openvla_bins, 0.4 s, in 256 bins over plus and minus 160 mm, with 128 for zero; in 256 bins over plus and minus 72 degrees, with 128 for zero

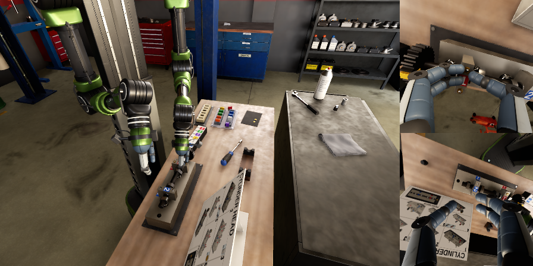R -167 103 667, 3 78 62, -14 -61 78, 35, tips 0 -27 146, 12 25 147, -12 25 147. L -72 138 926, 2 79 62, -10 62 -78, 7, tips 0 12 130, 12 -12 131, -12 -12 130. Base. Camera 1599, -2 -79 -62

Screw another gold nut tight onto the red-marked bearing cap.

128 128 128 128 128 128 70 128 128 128 128 128 128 128 128 128 128 127 128 129 135 133 0 128 125 128 128 128 128 128 131 128 128 128 128
